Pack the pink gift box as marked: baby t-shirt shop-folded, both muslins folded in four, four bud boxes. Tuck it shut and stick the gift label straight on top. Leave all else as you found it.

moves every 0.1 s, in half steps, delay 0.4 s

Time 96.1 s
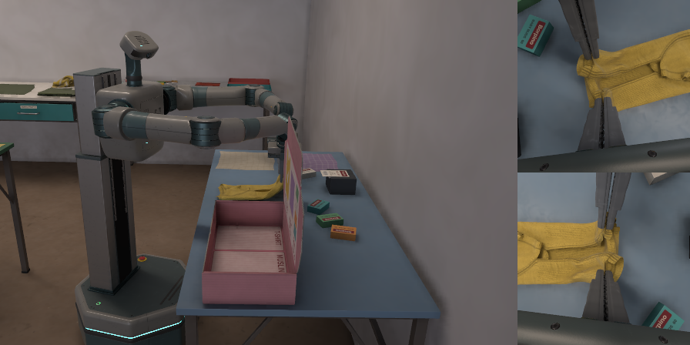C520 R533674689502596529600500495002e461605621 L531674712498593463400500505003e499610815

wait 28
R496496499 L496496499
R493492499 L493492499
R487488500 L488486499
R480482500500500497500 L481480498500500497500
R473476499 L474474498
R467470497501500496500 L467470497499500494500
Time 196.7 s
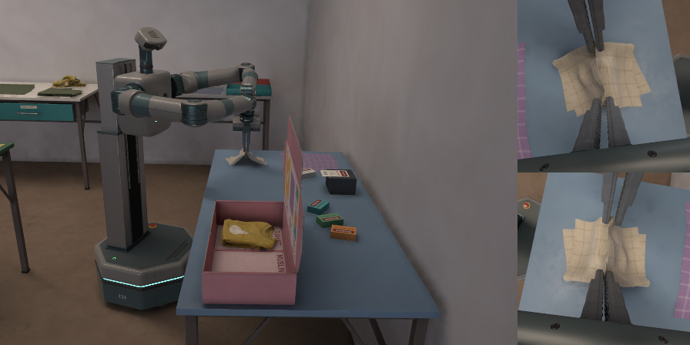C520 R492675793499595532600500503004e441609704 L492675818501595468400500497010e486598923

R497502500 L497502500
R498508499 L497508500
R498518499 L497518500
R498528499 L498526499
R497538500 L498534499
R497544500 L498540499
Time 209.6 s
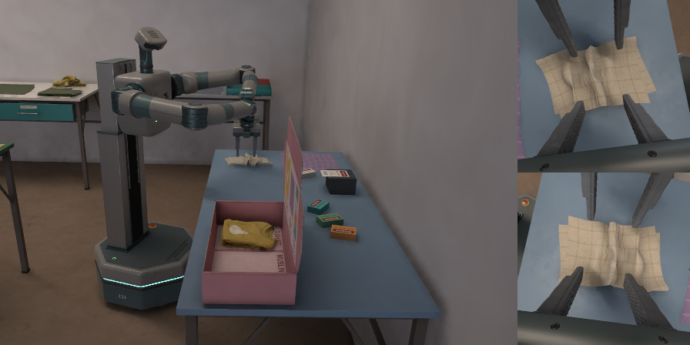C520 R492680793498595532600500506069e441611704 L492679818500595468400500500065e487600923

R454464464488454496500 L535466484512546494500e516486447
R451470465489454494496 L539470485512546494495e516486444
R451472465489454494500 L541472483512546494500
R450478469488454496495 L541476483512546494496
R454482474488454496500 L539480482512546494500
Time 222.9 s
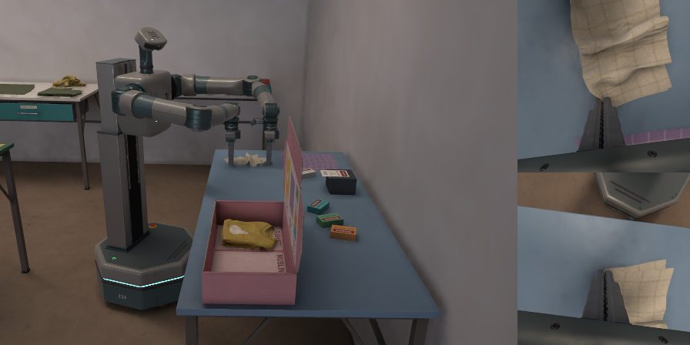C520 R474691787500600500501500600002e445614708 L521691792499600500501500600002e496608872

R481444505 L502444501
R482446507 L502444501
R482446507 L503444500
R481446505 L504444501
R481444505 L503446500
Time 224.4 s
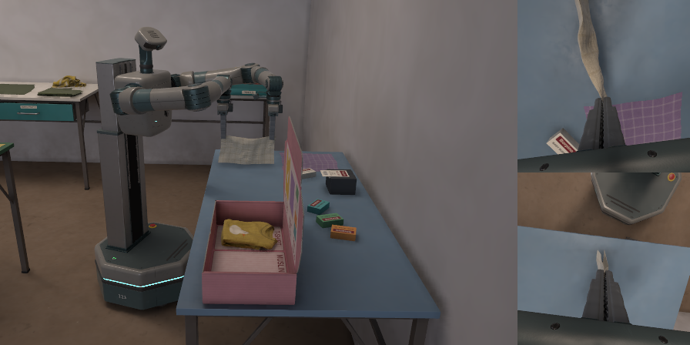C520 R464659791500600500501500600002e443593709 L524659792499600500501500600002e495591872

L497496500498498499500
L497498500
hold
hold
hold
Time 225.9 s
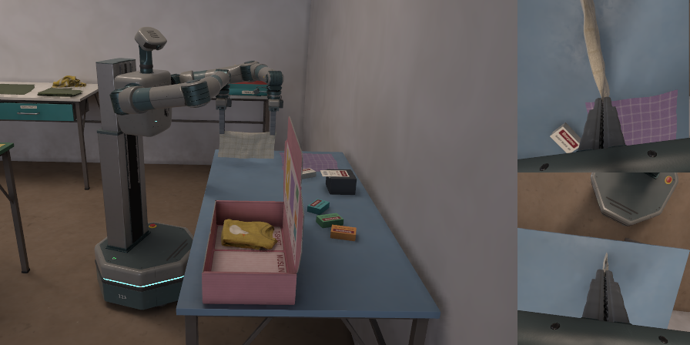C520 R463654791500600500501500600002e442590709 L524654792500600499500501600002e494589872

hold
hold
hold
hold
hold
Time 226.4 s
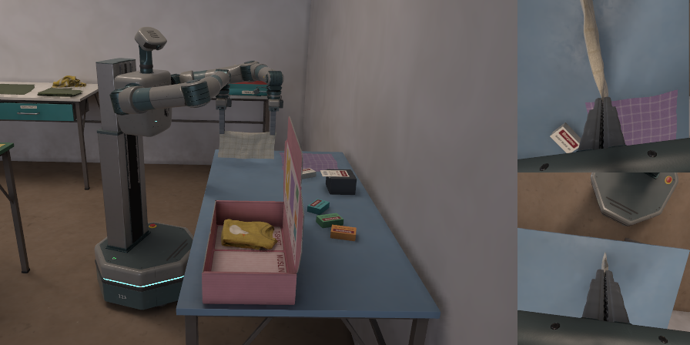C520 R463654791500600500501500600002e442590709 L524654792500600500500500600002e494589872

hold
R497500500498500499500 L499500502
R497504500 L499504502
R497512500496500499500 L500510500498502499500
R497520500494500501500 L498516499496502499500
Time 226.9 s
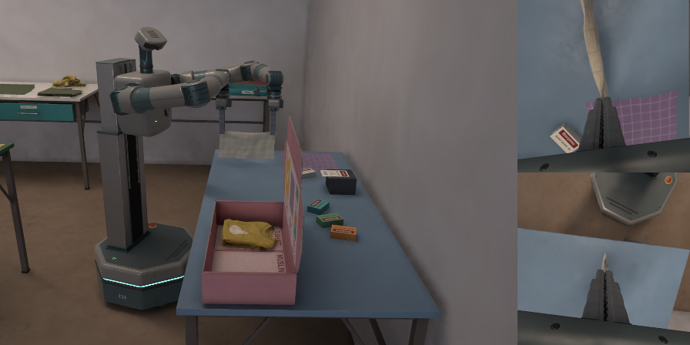C520 R463654791500600500501500600002e442590709 L524654792500600500500500600002e494589872

R496530499492500501500 L498524499493502499500
R495536504490500500500 L499528502490500500500
R495536514488500499500 L499530512487500500500e506522535
R495532526486500499500 L498530526486500499500
R495526536486498499500 L496526538486500499500
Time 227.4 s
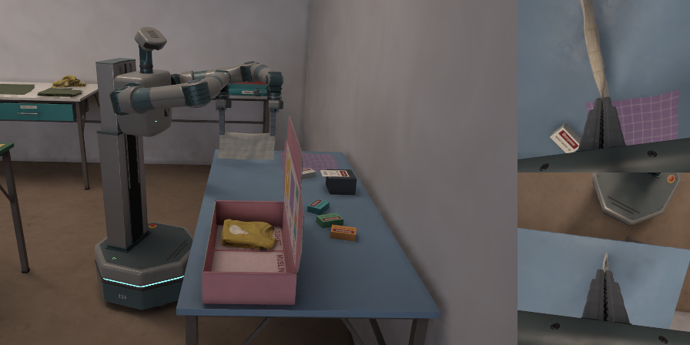C520 R463655791500600498501502600002e443590710 L524655792500600499500501600002e494590873

R497522543487500500500 L497522543487500500500
R497522543488500499500 L497520543487500500500
R497524540488500499500 L498524542489500501500
R498528539490500500500 L497528540490500500500
R498530539490500500500 L496532538490500500500
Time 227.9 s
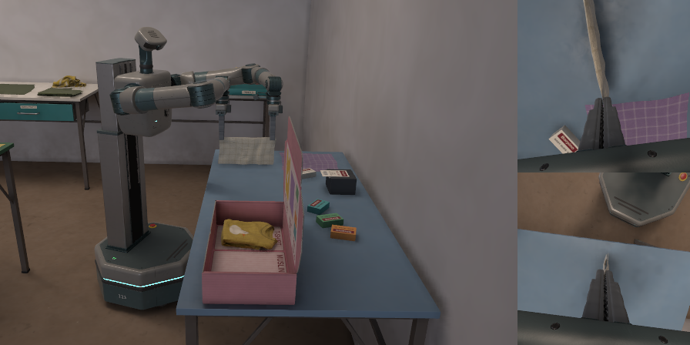C520 R462663794500599490500510599002e448592718 L524662795501600491501509600002e495594882

R497534536493500499500 L497534536491500498500
R497534533491500498500 L496534535491500498500
R495536532491500498500e517512553 L495536532493500499500
R495538532491500498500 L495536532492500501500
R495538532493500499500 L495538532492500501500
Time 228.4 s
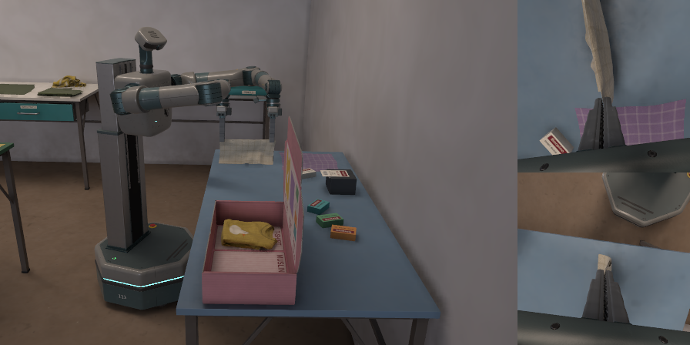C520 R462668803500598482500518598002e454593731 L524667804501598482501518598002e495599896

R497538530493500499500 L495538532490500500500
R498538532493500499500 L497536530491500498500
R497536533493500499500 L497536533491500498500
R496534535491500498500 L497534533493500499500
R496534535491500498500 L497534536492500501500
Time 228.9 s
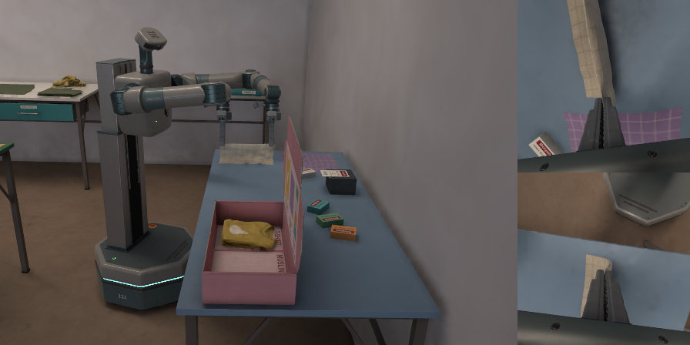C520 R462676810501597475501525597002e457596743 L524675811501597476501524597002e493605906

R496532538490498500500 L496532538492500501500e484524543
R496530538492500501500 L496528538490500500500e482520547
R497526536493500499500 L496526538491500498500
R497524533493500499500 L496524535493500499500
R497520530494500498500 L497518530493500499500
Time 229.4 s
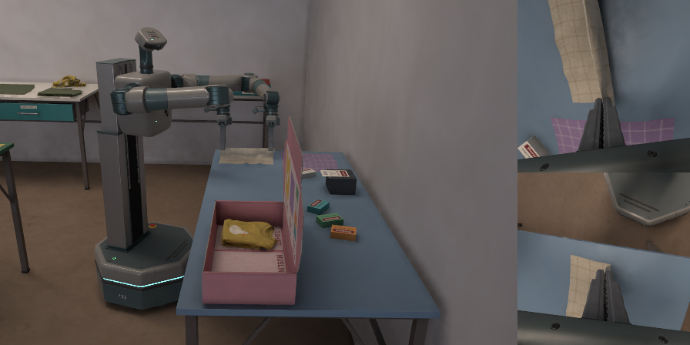C520 R462684817501595470501530595002e460601755 L524683818501596470501530596002e490611916

R498516526496500499500 L498514526
R497510518 L497510518496500499500
R499506512498500499500 L497506510
hold
hold
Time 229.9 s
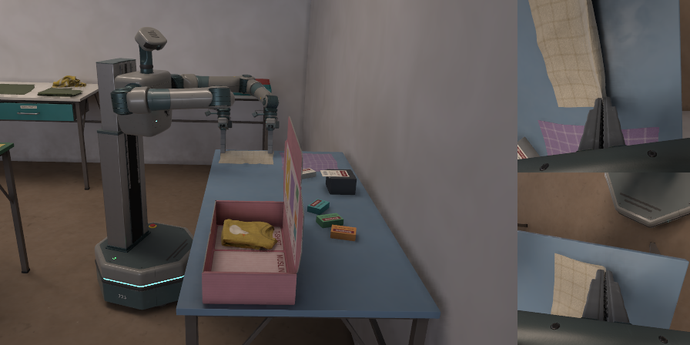C520 R461690825501593464500536593002e461605767 L523689826501594465501535594002e486615926

R497498500 L497498500
hold
hold
hold
R497494500500500500508 L497496500500500500510
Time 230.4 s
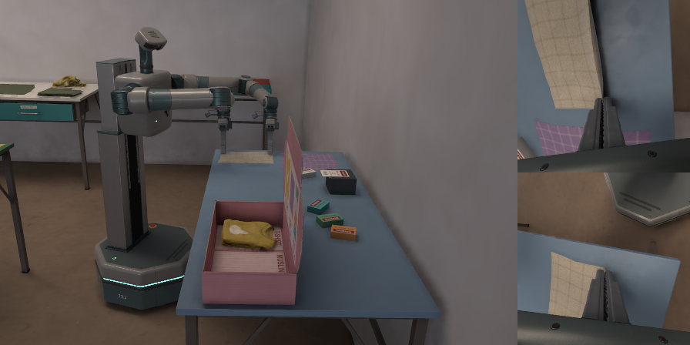C520 R461691827501593462501538593002e461606771 L523691828501593463501537593002e485616929

R498488503502500501519 L495492504503500500519
R498482509507498501500 L494486511507500501500
R498476516514498501508 L494480518514500501508
R498472519520500500500 L496474522522500502500
R497466520526500500507 L497466520526500500507
R497458513526500500500 L497458513526500500500
R496450505524500501507 L498448506526500500508
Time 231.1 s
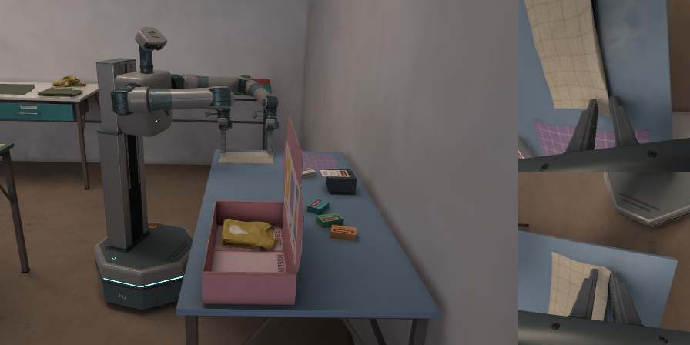C520 R461690828501593463500537593021e461605770 L523690829501593464501536593021e485616929

R497446498522500502500 L497444498523500500500
R496444492520500500507 L498442493520500500506
R497444488517500501500 L498442486517500501500
R498444483513500500507 L499444482514500501507
R498446476512500501500 L498446476512500501500e514460450
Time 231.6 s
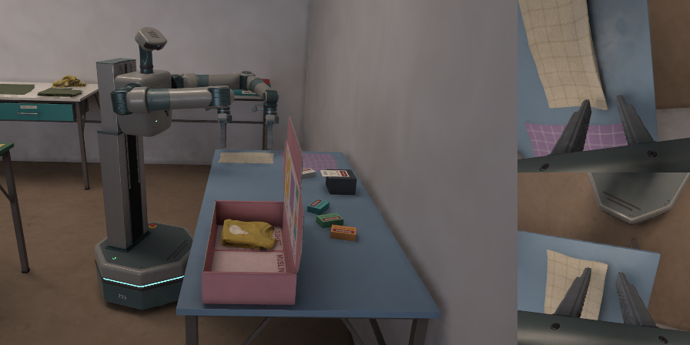C520 R461683831501598479500521598043e460603762 L523683833501598479501521598044e487609924

R499448472510500500507 L498448473510500500507
R499452469510500500500 L499450469511500499500
R499454466510500500504 L497454465511500499504
R497460465510500500500 L499458466510500500500
R499464466509500502500 L497464468509500502500
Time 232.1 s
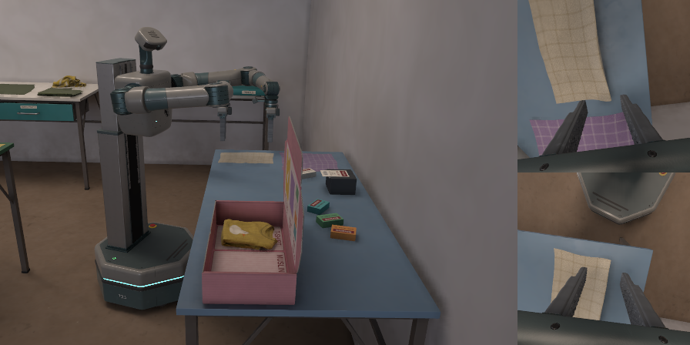C520 R461672829500600491500509600057e459599751 L523672830500600491501509600057e490601915

R498474473 L498472473507500501500
R499482482504500501500 L499482482
L497488490
L498494496500500500503
hold
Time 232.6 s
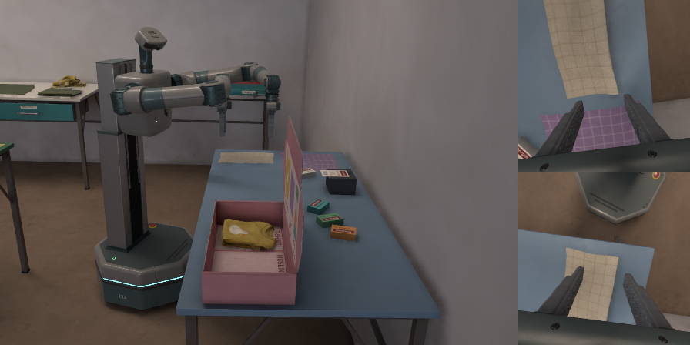C520 R461663822500600498500502600068e456595739 L523663824500600498501502600068e492594904

hold
hold
hold
hold
hold
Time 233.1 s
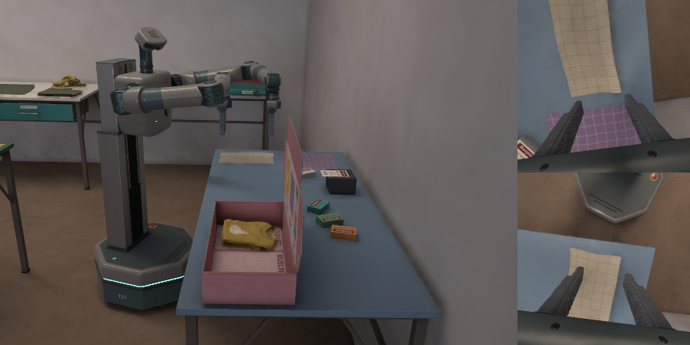C520 R462661820500600500500500600068e455595736 L523661821500600500501500600071e493592901

hold
L497498498
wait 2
R498498493500504500503 L496498502500496500500
R498498486500508500505 L497498508499492502503
R498498473500516500500 L495498519499484504500
R499498462502522501503 L495498526497476508505
R501498453500530503500 L491498534497466510500
R504500445502536504503 L489498537496462512503
R506502444502540504500 L486500537496458512500
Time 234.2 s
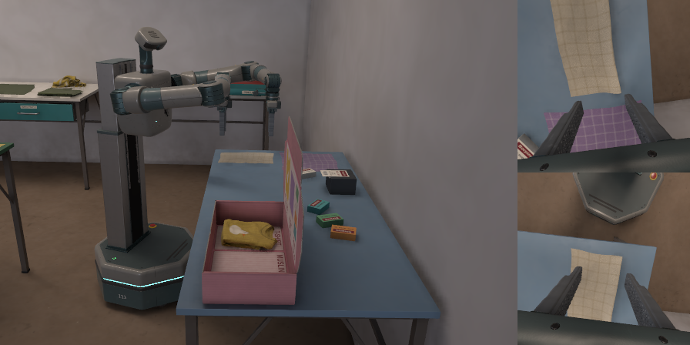C520 R462661819500600500502500600073e455595735 L523661822499600500498500600074e493593901

R507502445502540504503 L483502535495456514503
R509502449500540503500 L481502531495456514500
R511502453500540503503 L480502530495456514503
R513504460500540503500 L478502526495458514500
R515504464500540503503e483502467 L476504522495458514503e488506539
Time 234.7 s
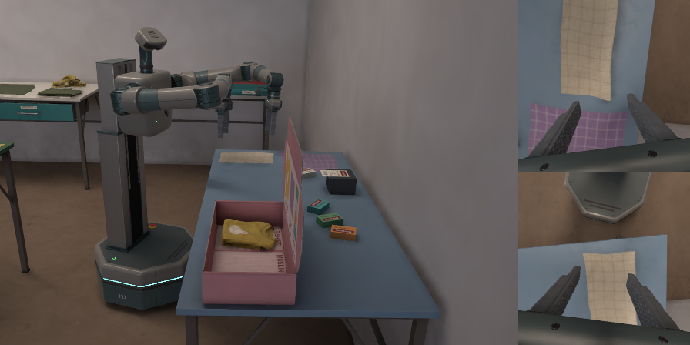C520 R463661809497600501525500597082e452596726 L521661829492600496473502596082e491594908

R519506469500540503500e486502472 L475504516495456514500
R521504473502540504500e489502479 L473504512495456514500
R523506480503540502500 L471506508493456512500
R527506485503540502503 L469506504491458511503
R532510492502542501500 L464508500490458510500
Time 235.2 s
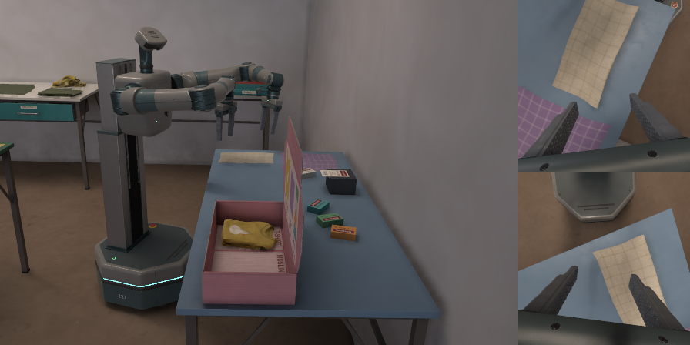C520 R466662800495600503552500586088e448597717 L517662835485598488445502583088e488596918

R538510497502544501500 L460510497488458506500
R541514499503544500500 L453514492488456506500
R546516500503544500500 L449516488486456505500
R546520503503544500500 L445520486486456505500
R549524505503544500503 L445524483486456505503
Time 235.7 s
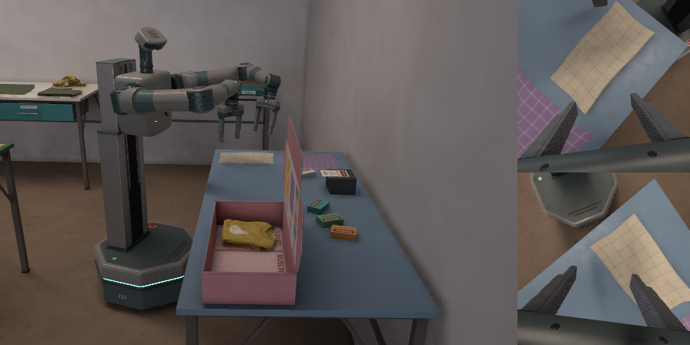C520 R472664797494600506574500567091e446597713 L512664836483596477422501562091e485598926

R548528507503544500500 L446528481486456505500
R545532507503542500500 L449530481487458507500e481514531
R541534509503542500500 L454534477487458507500e485518526
R535540510503542500500 L460536477486458505500e488520519
R527548511503540500500 L468546475486460505500e493528512
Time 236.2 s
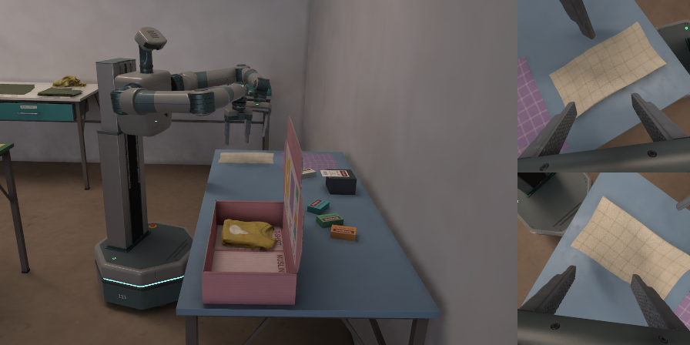C520 R482668798496600509592500540094e448600715 L502669833490593464406503534094e480602937

R520558510503534500500 L477554477489466504500
R513568510503524500500 L483562479492478504500
R507574508 L489564481
R502562507 L494554485
R499544504 L496538492500498500500
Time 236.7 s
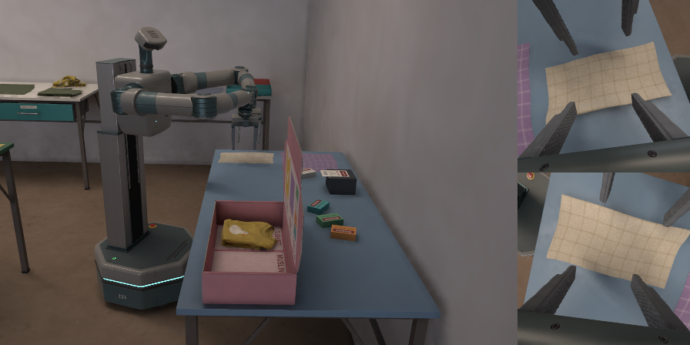C520 R490677800498599511599501511094e449605718 L494677829499589454400501505094e476605942

R499524502 L496520495
R497510500
hold
hold
hold
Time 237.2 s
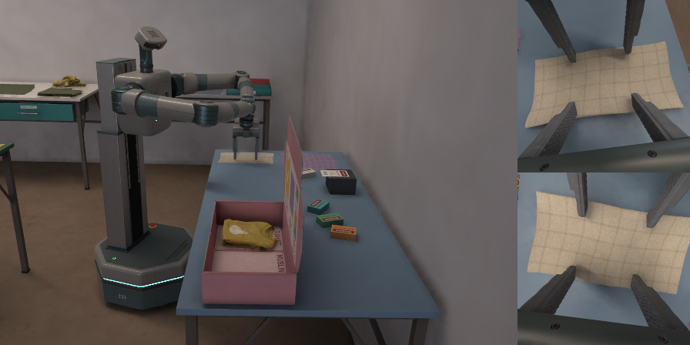C520 R492690802499599512600501503094e451613719 L492688826501587452400500497094e477612941

R498500499 L497500500
R498502499 L497504500
R498506499 L497506500
R498508499 L498508499
R498508499 L498510499
R498508499 L498510499
R496508499 L498508499
